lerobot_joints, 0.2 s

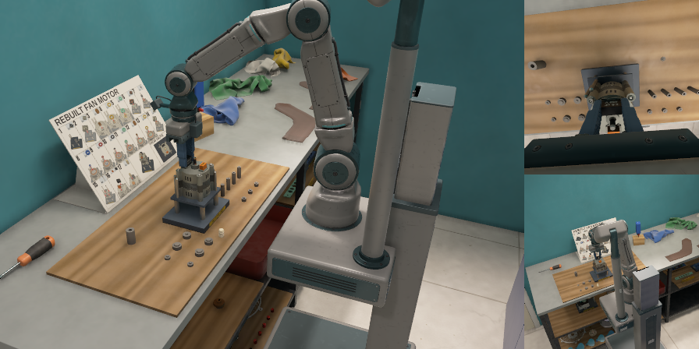R joints -9 9 5 116 0 55 16, 452 94 176, -1 1 -100, -3 -100 0, 29. Torso joints 452. Base. Camera -165 1176 827, 30 -82 -49, -93 -36 2
{"j1.pos": -9.0, "j2.pos": 9.3, "j3.pos": 4.6, "j4.pos": 116.2, "j5.pos": -0.3, "j6.pos": 55.1, "j7.pos": 15.7, "grip.pos": 26, "t1.pos": 452.5, "forward.pos": 0.0, "left.pos": 0.0, "turn_left.pos": 0.0}

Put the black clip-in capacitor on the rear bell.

{"j1.pos": -9.0, "j2.pos": 9.4, "j3.pos": 4.6, "j4.pos": 116.2, "j5.pos": -0.3, "j6.pos": 55.1, "j7.pos": 15.7, "grip.pos": 40, "t1.pos": 452.5, "forward.pos": 0.0, "left.pos": 0.0, "turn_left.pos": 0.0}
